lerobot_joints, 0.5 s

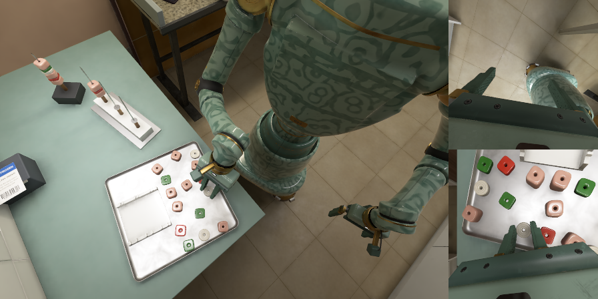R joints 31 16 -39 115 51 -127 -88, 492 -124 773, 44 -3 -90, -9 -100 0, 29. L joints -8 34 -4 124 71 -120 62, 305 323 674, 0 0 -100, 0 -100 0, 110. Torso joints 247. Base. Camera 606 -28 1413, -37 -19 -91, -54 84 5
{"right_j1.pos": 31.3, "right_j2.pos": 15.8, "right_j3.pos": -39.1, "right_j4.pos": 115.4, "right_j5.pos": 51.4, "right_j6.pos": -126.7, "right_j7.pos": -88.4, "right_grip.pos": 26, "left_j1.pos": -8.5, "left_j2.pos": 33.9, "left_j3.pos": -3.9, "left_j4.pos": 124.4, "left_j5.pos": 71.1, "left_j6.pos": -120.0, "left_j7.pos": 62.3, "left_grip.pos": 100, "t1.pos": 247.1, "forward.pos": 0.0, "left.pos": 0.0, "turn_left.pos": 0.0}

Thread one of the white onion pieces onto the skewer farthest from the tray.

{"right_j1.pos": 30.0, "right_j2.pos": 11.4, "right_j3.pos": -28.7, "right_j4.pos": 124.3, "right_j5.pos": 64.9, "right_j6.pos": -148.0, "right_j7.pos": -83.4, "right_grip.pos": 22, "left_j1.pos": -8.5, "left_j2.pos": 33.9, "left_j3.pos": -3.9, "left_j4.pos": 124.5, "left_j5.pos": 71.2, "left_j6.pos": -120.2, "left_j7.pos": 62.5, "left_grip.pos": 100, "t1.pos": 246.6, "forward.pos": 0.0, "left.pos": 0.0, "turn_left.pos": 0.0}
